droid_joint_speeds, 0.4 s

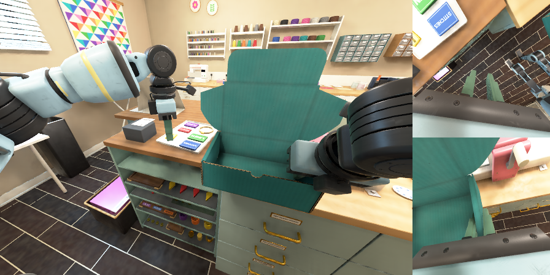R joints 151 34 -95 121 80 -85 87, 510 -109 1012, 58 0 -82, 0 -100 0, 9. L joints 148 40 -96 82 107 -103 -10, 564 264 1024, -1 2 -100, -80 -60 -1, 24. Torso joints 313. Base. Head 18 30. Camera 228 27 1239, 82 27 -50, 31 -95 0

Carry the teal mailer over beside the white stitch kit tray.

[0.01, 0.01, 0.00, 0.02, 0.00, 0.00, 0.01, 1.00, 0.01, 0.00, 0.00, 0.02, 0.00, 0.00, 0.02, 0.78, 0.000, 0.249, 0.115, 0.006, 0.00, 0.00]
